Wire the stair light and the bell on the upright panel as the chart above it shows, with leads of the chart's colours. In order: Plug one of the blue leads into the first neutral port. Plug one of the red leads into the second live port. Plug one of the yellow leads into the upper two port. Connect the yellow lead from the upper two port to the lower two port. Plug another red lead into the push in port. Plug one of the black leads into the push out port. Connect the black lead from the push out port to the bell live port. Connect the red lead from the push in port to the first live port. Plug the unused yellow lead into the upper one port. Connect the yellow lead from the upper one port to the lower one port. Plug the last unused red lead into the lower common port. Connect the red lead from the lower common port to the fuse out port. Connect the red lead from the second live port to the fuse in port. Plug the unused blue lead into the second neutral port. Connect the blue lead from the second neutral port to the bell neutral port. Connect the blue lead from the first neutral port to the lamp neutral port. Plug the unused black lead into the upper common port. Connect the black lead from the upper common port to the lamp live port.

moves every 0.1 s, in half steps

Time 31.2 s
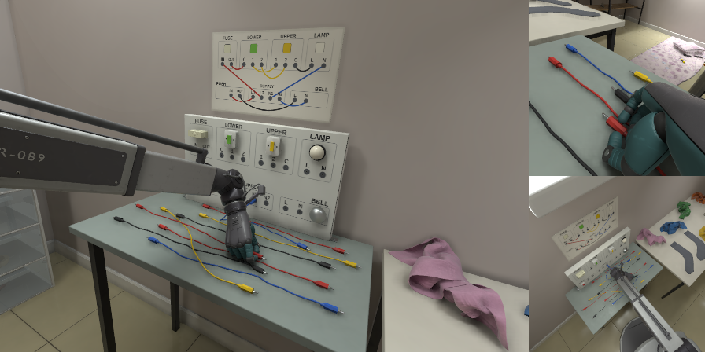C517 R501603395548588504492508401000t518537604i519566602m506536587r492531578l482532570e463551402

R503510503
R501512504t500502500
hold
Ri499503503
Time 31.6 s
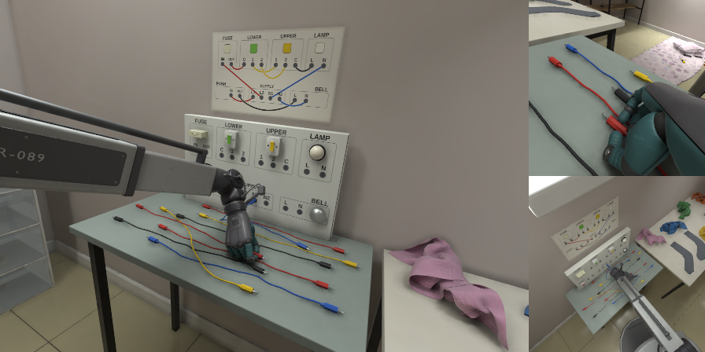C517 R501603395548588504492508401000t518538604i519566602m506536587r492531578l482532570e463551402

Rt499498500
Rt500500499i499500502m500500498r500499498l501500499
Rt500503497i499497501m500498496r500499496l501499496
Rt501506496i500495500m500498496
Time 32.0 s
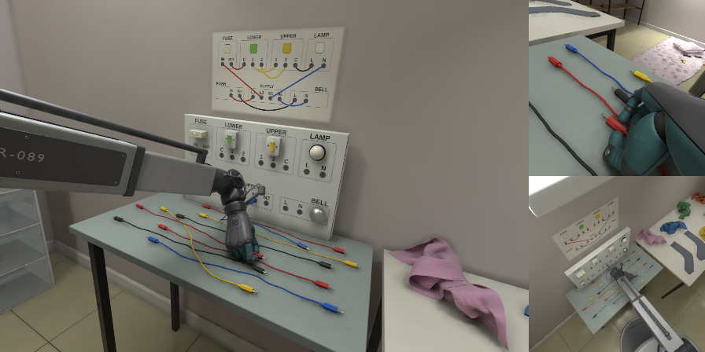C517 R501603395547588503492508401000t518538603i519565602m506536585r492531577l482532569e463551402

Rm500498496r500499496l502499496
R501508504t500504498i500496500m500498496r500499496l502500496
R501500504500500500500m500498496r500499496l501500496
R503498503t500502499m500499497l501500498
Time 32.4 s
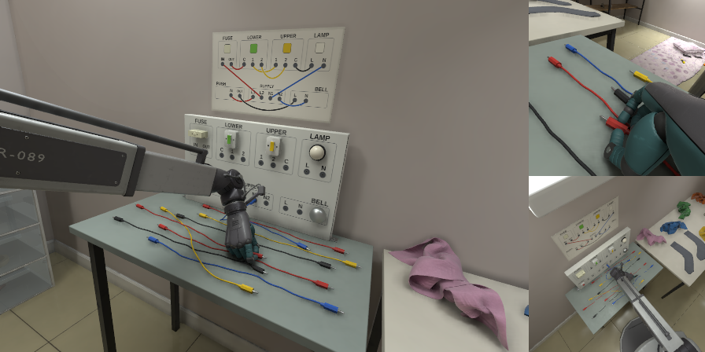C517 R501602395547588503492508401000t518540602i519564602m506533580r492530573l484531563e463551402

R502500501t500497502i499499501m500501501r500500501l500500502
Rt499490502i499503502m500503505r500501503
Rt500488502i499504502m500503506r500500504l500500505
Rt500489502i499505503m500502506r500501503l500500505
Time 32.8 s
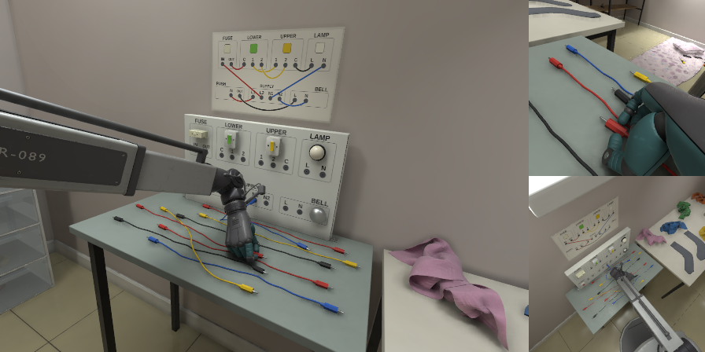C517 R501602395547588503492508401003t517532604i518564603m506535583r492530575l483531565e463551402

Rt500495501i499506503m500501503r499501503
Rt500498500m500501502l499500503
Ri499507503l499501502
R500498500i498507503
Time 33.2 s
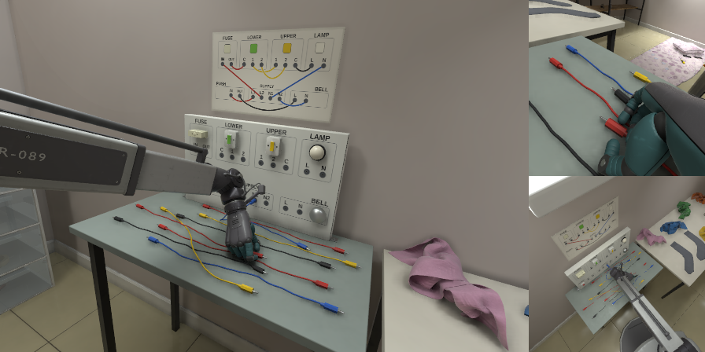C517 R501602396548588503492508401010t517527604i518566604m506536587r491531578l482531569e463551402

R498492501
R494488500i498505503l500501502
R490484501i499501501
R484482502i500497499
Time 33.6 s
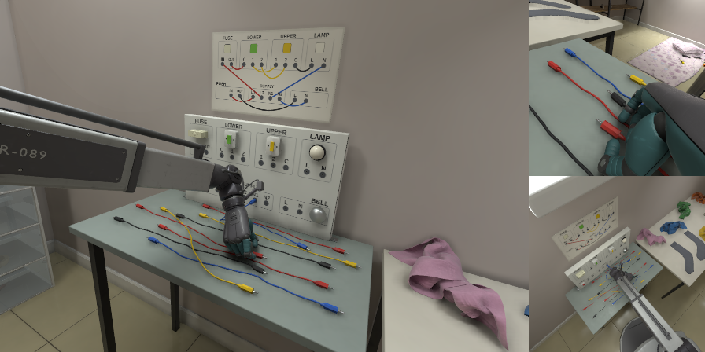C517 R499599396547588503492508401013t517527604i517572607m506536587r491531579l482532570e461548402

R480486502i501496498
R484492501
hold
hold
hold
